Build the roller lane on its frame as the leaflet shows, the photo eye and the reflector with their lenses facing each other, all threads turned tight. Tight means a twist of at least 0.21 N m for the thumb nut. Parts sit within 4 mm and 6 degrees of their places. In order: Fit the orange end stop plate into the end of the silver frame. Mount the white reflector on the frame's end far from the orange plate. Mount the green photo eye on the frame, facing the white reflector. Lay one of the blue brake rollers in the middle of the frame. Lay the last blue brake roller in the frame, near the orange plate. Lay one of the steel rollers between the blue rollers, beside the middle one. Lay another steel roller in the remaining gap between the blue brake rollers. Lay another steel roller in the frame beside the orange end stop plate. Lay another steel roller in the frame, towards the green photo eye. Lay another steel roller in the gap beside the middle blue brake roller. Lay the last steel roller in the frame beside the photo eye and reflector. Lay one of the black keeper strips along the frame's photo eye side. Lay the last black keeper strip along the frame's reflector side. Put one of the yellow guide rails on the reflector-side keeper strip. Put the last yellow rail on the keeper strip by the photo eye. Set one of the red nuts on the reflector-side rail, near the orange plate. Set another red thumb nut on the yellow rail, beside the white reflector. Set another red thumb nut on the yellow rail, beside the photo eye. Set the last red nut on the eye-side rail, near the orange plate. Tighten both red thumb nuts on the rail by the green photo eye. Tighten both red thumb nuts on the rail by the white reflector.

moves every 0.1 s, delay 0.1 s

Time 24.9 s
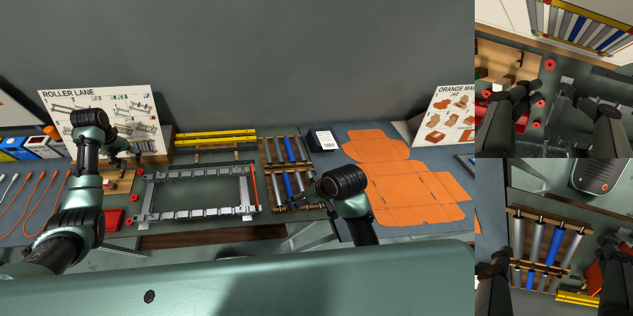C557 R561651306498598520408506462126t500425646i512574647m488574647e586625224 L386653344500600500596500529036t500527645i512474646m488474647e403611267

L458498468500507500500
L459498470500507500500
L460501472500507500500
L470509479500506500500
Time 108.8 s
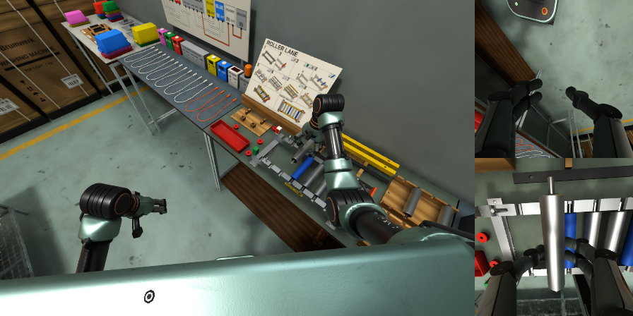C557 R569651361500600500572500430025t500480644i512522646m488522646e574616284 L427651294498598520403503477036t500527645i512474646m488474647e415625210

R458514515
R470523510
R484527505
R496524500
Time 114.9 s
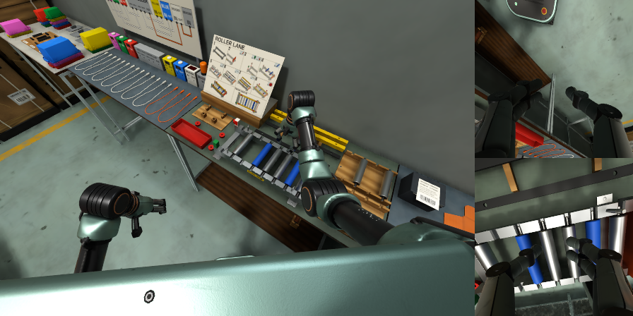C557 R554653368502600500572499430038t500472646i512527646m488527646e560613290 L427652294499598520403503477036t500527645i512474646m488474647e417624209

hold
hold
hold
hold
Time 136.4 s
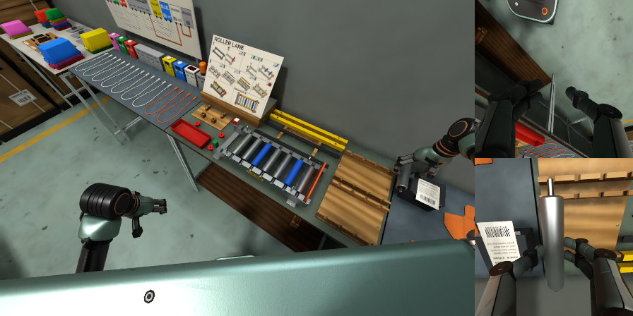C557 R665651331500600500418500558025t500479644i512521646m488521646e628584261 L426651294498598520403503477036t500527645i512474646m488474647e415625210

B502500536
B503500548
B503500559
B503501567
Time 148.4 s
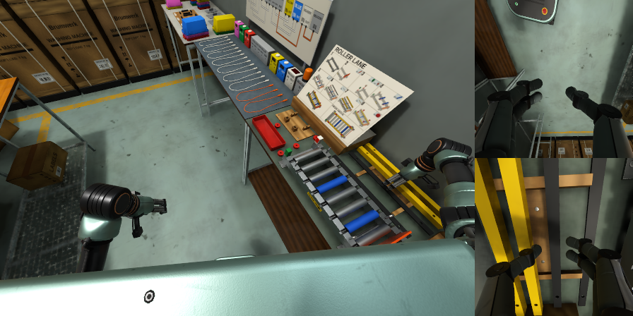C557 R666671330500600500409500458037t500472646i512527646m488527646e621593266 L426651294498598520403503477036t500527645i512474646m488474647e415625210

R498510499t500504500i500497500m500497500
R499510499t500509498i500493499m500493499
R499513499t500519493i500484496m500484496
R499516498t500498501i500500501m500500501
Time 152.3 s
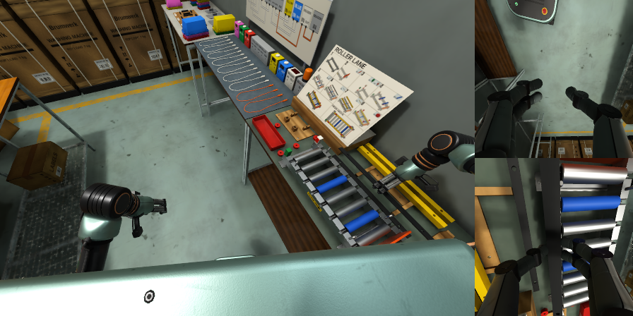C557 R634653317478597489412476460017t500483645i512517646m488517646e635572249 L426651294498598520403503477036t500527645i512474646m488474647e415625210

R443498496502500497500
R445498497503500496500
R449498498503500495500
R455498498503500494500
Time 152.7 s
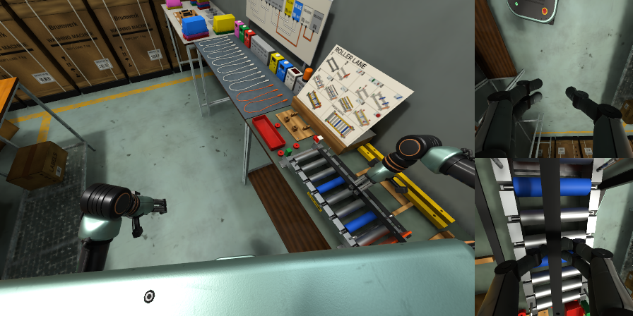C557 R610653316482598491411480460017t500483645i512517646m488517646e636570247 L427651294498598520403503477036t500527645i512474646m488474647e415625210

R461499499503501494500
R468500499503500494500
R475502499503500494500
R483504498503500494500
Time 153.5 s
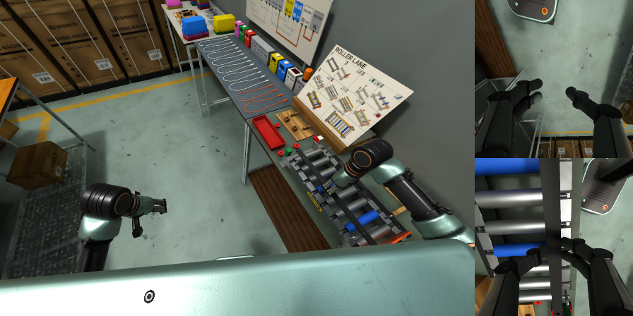C557 R589656316499600500409499459017t500483645i512517646m488517646e620602242 L427651294498598520403503477036t500527645i512474646m488474647e415625210

hold
hold
hold
hold
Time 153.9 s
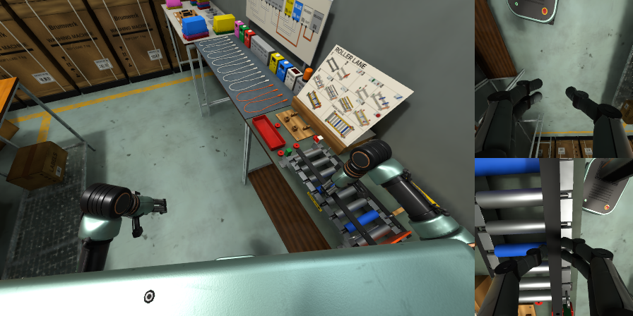C557 R589656316500600500409500459017t500483645i512517646m488517646e619603242 L427651294498598520403503477036t500527645i512474646m488474647e415625210

hold
R500500499
hold
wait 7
R493500496501500499500
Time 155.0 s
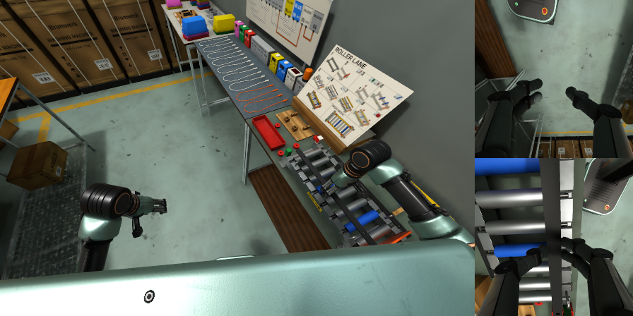C557 R589656316500600500409500459017t500483645i512517646m488517646e619604242 L427651294498598520403503477036t500527645i512474646m488474647e415625210

R486500494502500497500
R484500493502500497500
R487500495501500498500
R491501496501500498500
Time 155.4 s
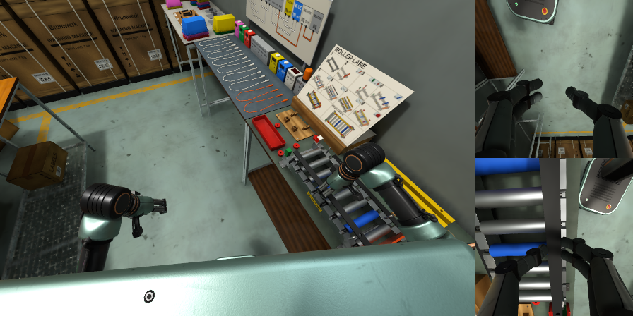C557 R585657314503600502409503459017t500483645i512517646m488517646e614609241 L427651294498598520403503477036t500527645i512474646m488474647e415625210

hold
R499501498
R500502499
R500502499
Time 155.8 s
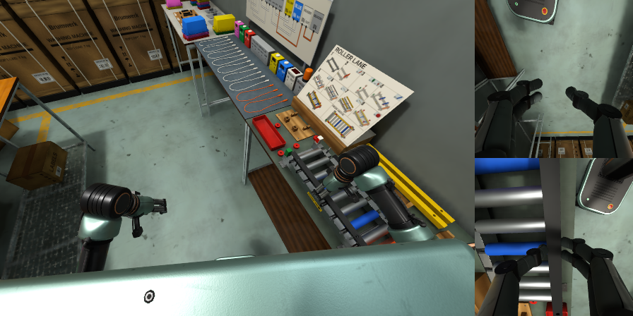C557 R583657313505600503409505459017t500483645i512517646m488517646e610612239 L427651294498598520403503477036t500527645i512474646m488474647e415625210

R501501499
R500501499
R499500500
R498500500
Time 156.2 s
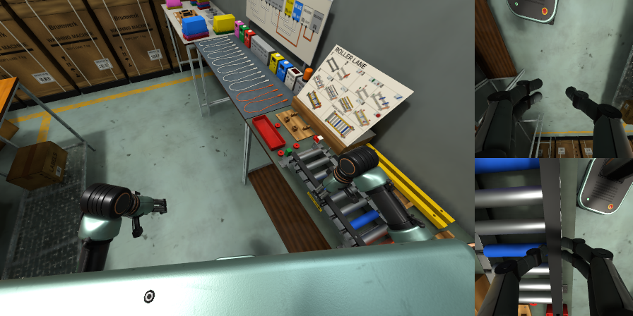C557 R583658314505600502409505459017t500483645i512517646m488517646e610613239 L427651294498598520403503477036t500527645i512474646m488474647e415625210

R498500499
R498500497
R500500497
R501500498
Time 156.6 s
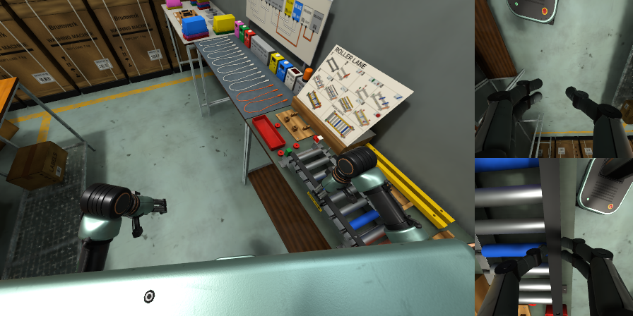C557 R583659314505600503409505459017t500483645i512517646m488517646e608614239 L427651294498598520403503477036t500527645i512474646m488474647e415625210

R502500499
R500500499
hold
R498499500
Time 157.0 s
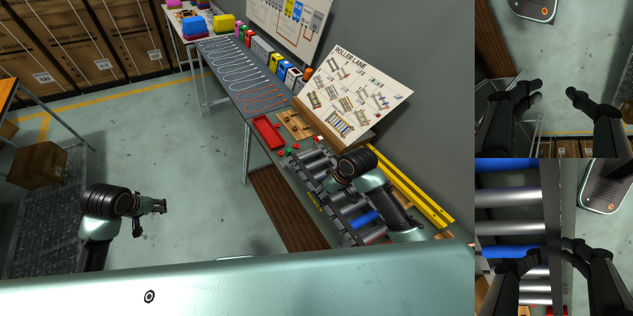C557 R583659313505600502409505459017t500483645i512517646m488517646e609613239 L427651294498598520403503477036t500527645i512474646m488474647e415625210

hold
hold
hold
R500503498
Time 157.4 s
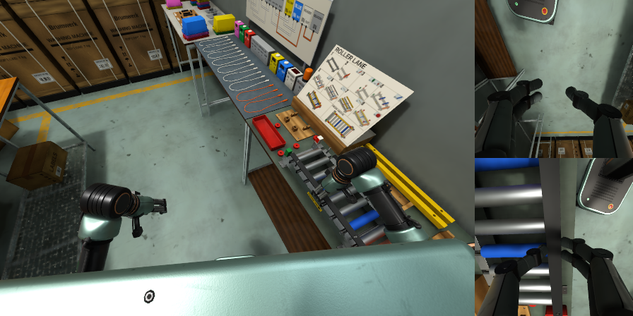C557 R583659314504600502409505459017t500483645i512517646m488517646e608614239 L427651294498598520403503477036t500527645i512474646m488474647e415625210

R500507498
R500509499
R500510499
R500512499
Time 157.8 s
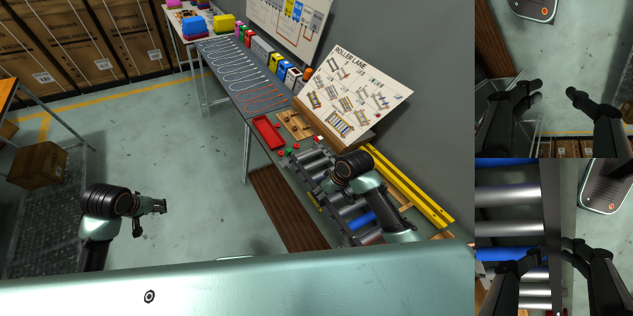C557 R583663314504600502409505459017t500483645i512517646m488517646e607615238 L427651294498598520403503477036t500527645i512474646m488474647e415625210

R500512499
R499509499
R500505499
hold
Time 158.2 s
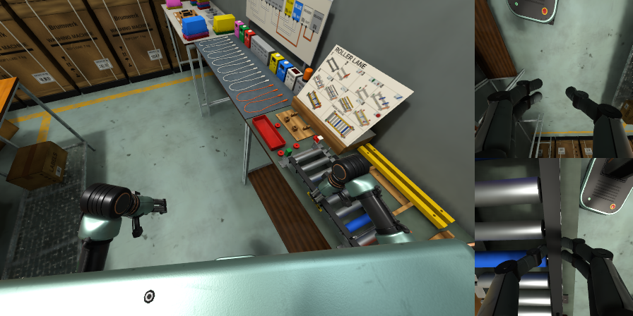C557 R583668314504600502409505459017t500483645i512517646m488517646e604617237 L427651294498598520403503477036t500527645i512474646m488474647e415625210

R500500499
R500500499
hold
Rt500511496i500491497m500491497
R500499499t500504499i500497499m500497499
Rt500499500i500501500m500501500
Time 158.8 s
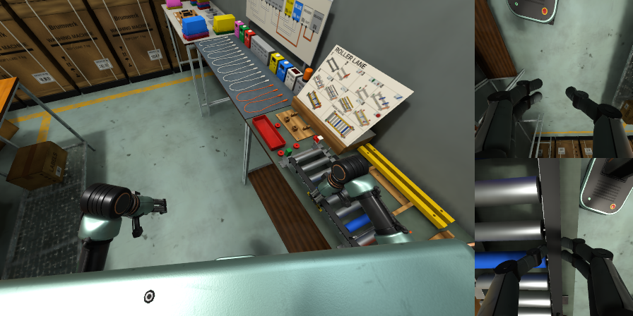C557 R583668314504600502409505459017t500483645i512517646m488517646e603617236 L427651294498598521403503477036t500527645i512474646m488474647e415625210

Rt500498500i500502500m500502500
R499500499t500497500i500503500m500503500
R499499499t500496500i500504500m500504500
R500496499t500495500i500504500
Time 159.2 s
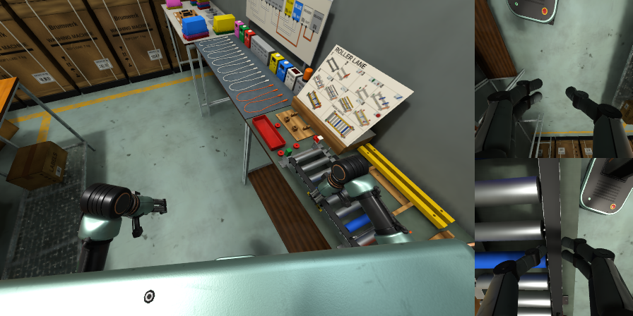C557 R583668314504600502409505459022t500481646i512519646m488519647e603618236 L427651294498598520403503477036t500527645i512474646m488474647e415625210

R500487499i500502500
R500476499i500501500
R500467499
R500464499
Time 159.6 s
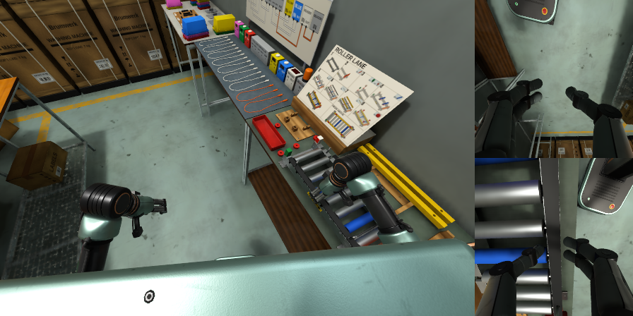C557 R583663314505600503409505459029t500476646i512523646m488523647e606615238 L427651294498598520403503477036t500527645i512474646m488474647e415625210

R500476499
hold
R499498498
hold
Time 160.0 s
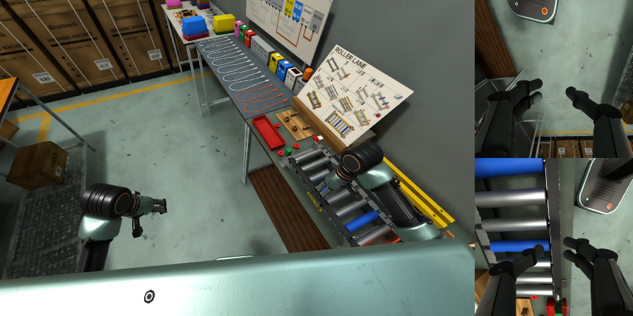C557 R583653313505600503409505459030t500476646i512523646m488523647e612610241 L427651294498598520403503477036t500527645i512474646m488474647e415625210

Ri500501500m500501500
Rt500493502i500508502m500508502
Rt500476505i500524505m500524504
Rt500461503i500536503m500540502
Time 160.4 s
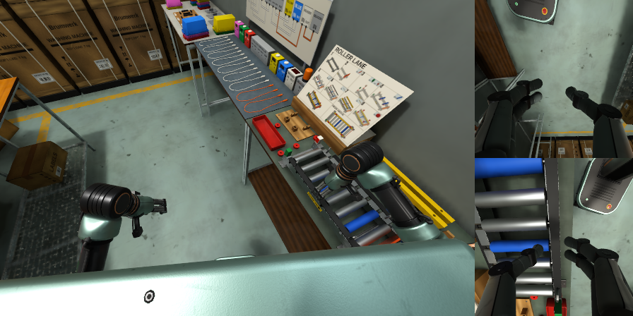C557 R583653313504600502409505459037t500473647i512526647m488526648e612610241 L427651294498598520403503477036t500527645i512474646m488474647e415625210

Rt500456497i500543498m500541498
Rt500469495m500531496
Rt500483495i500518496
Rm500507498
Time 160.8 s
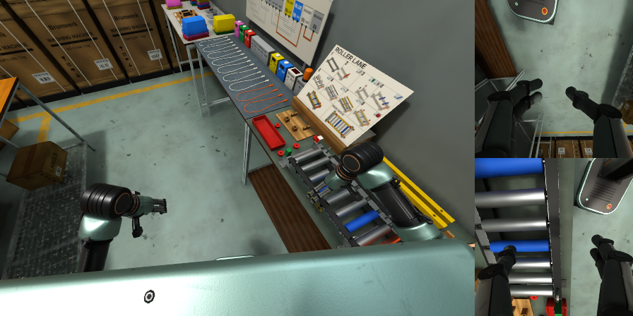C557 R583653313504600502409505459125t500428647i512570648m488570648e612610241 L427651294498598520403503477036t500527645i512474646m488474647e415625210

hold
R501499500500502500500t500505500i500497499m500497499
R505499502501515501500t500513501i500489500m500488500
R509499503502529501500t500513500i500489500
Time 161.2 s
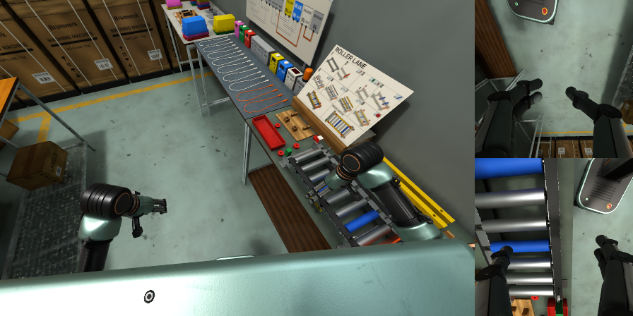C557 R583653314504600502407505463126t500427646i512571647m488571647e612610241 L427651294498598520403503477036t500527645i512474646m488474647e415625210

R511500503501535501500t500511500i500489500m500489500
R512500504501536501500t500507499i500489499m500489499
R512499504501536501500t500505500i500489500m500489500
R511499504501536501500t500505500i500489500m500489500
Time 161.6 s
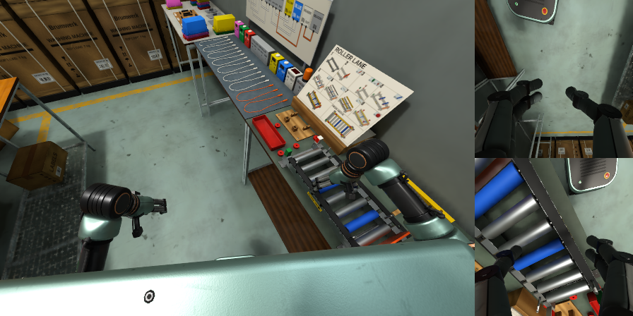C557 R588653316504600502401504513098t500441646i512556647m488556647e617605242 L427651294498598520403503477036t500527645i512474646m488474647e415625210

R511499504502537501500t500506500i500488498m500488498
R512499504502537501500t500507500i500489496m500489496
R512499503501536501500t500508500i500495499m500495499
R511499503501536501500t500509499i500497498m500497498
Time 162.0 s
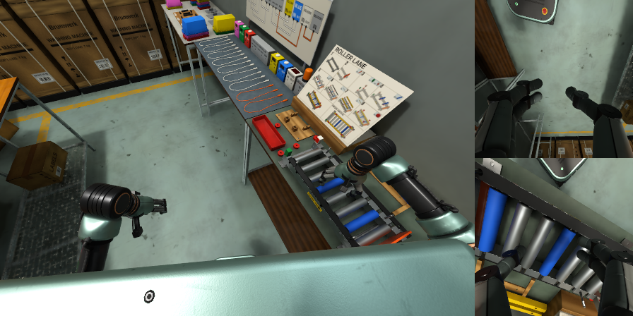C557 R593653318504600502422502562077t500448646i512542644m488542644e622600243 L427651294498598520403503477036t500527645i512474646m488474647e415625210

R511499504501536501500t500509496
R511499504501537501500t500499500i500496498m500496498
R512499504501537501500t500499501i500500499m500500499
R512499504501537501500t500502500i500499500m500499500
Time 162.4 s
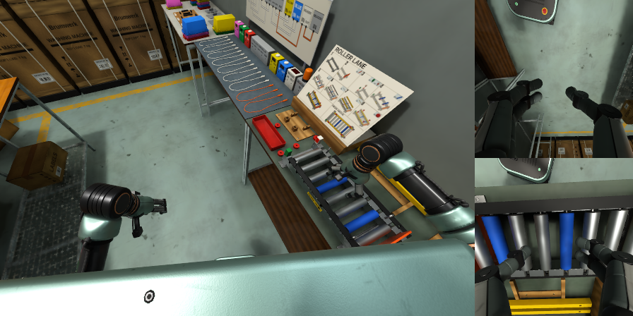C557 R598653320503600501465500594068t500454644i512540643m488540643e624596245 L427651294498598520403503477036t500527645i512474646m488474647e415625210

R512499504500536501500t500511498i500496500m500496500
R511499504500536501500t500503501i500499500m500499500
R511499504500537501500t500506501i500496499m500496499
R511499503501536500500t500498498i500503500m500503500
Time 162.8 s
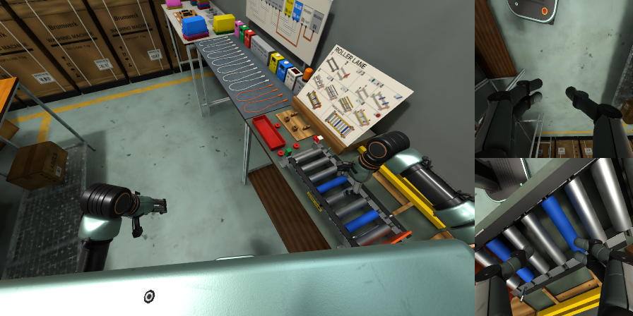C557 R603654322501600500519500598061t500460645i512538643m488538643e626593246 L427651294498598520403503477036t500527645i512474646m488474647e415625210

R511499503501536500500
R512499503500536501500t500497497
R513499505500536501500
R513499505500533500500
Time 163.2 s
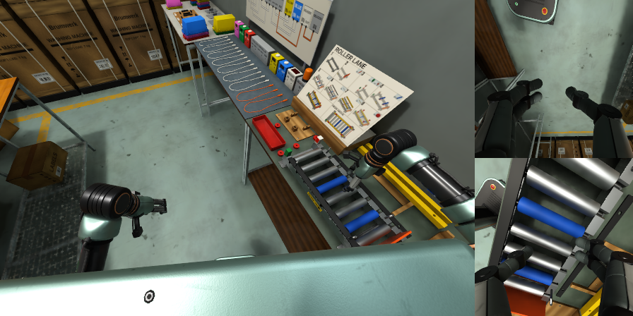C557 R609654324500600500566500575065t500459642i512540643m488540643e628590247 L427651294498598520403503477036t500527645i512474646m488474647e415625210

R508499502500519500500
R503499500500507500500
hold
hold
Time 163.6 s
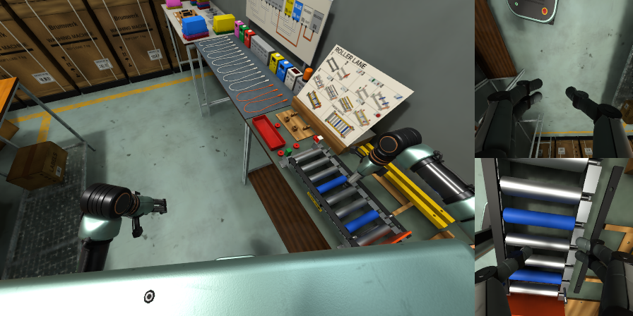C557 R612654325500600499582501557065t500458642i512540643m488541643e628589248 L427651294498598520403503477036t500527645i512474646m488474647e415625210

B501499499
B507495492
B519486480
B531476468
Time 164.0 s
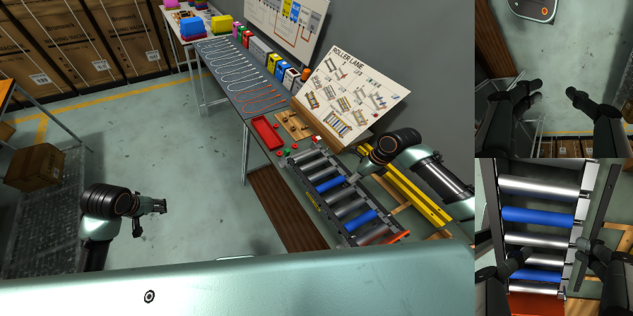C556 R612653326500600500582500557065t500458642i512540643m488541643e628590250 L427651295498598521403503477036t500527645i512474646m488474647e416625210

B539468459
B542466456
B539469460
B531475467
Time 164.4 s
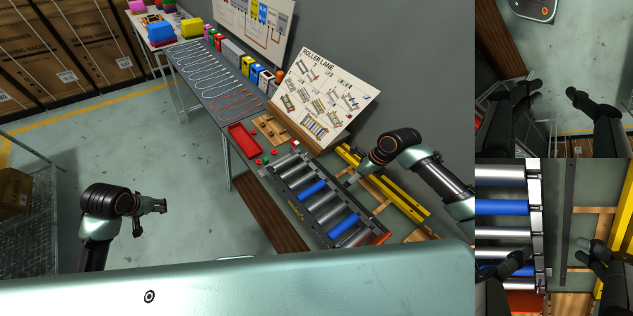C557 R612654325500600499582501557065t500458642i512540643m488541643e626590246 L426651294498598520403503477036t500527645i512474646m488474647e414625205

B518485479
hold
hold
hold
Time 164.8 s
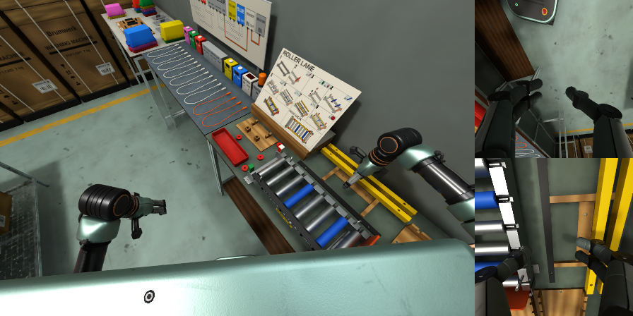C557 R611654324500600499582501557065t500458642i512541643m488541643e628588246 L426651293498598520403503477036t500527645i512474646m488474647e413624208

hold
hold
hold
hold
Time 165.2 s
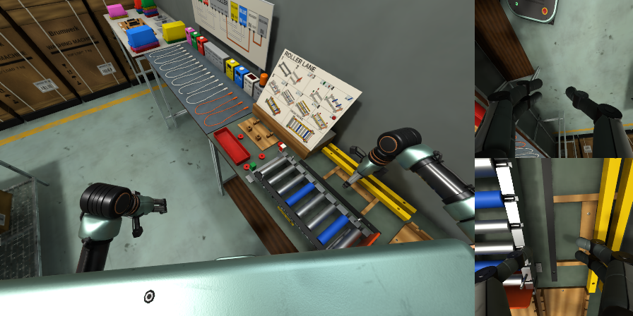C557 R612654325500600499582501557065t500458642i512541643m488541643e628590248 L427651295498598521403503477036t500527645i512474646m488474647e415625210

hold
hold
hold
R498514500
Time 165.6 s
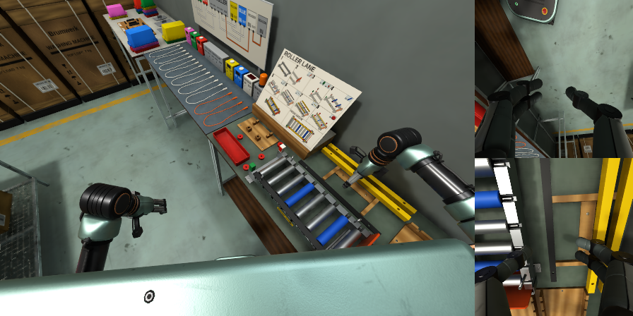C557 R612654325500600499582500557065t500458642i512541643m488541643e628589248 L427651294498598521403503477036t500527645i512474646m488474647e415625210

R499531501
R498537500
R499531499501500499500
R499522499
